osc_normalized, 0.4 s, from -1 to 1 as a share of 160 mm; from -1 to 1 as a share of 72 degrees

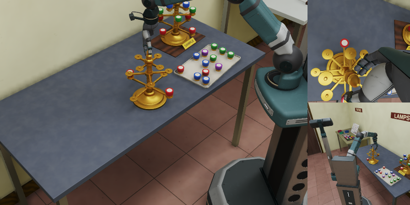R 578 -248 268, -1 60 -80, 1 -80 -60, 49, tips 15 15 124, 24 79 125, 7 79 125. Base. Camera 755 1187 1240, -10 -74 -66, -99 14 0

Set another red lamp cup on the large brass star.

[-0.103, -0.050, 0.215, -0.019, -0.027, 0.019, 0.00, 0.000, 0.000, 0.000, 0.000, 0.000, 0.000, 0.000, 0.000, 0.000, 0.000, 0.000, 0.000]
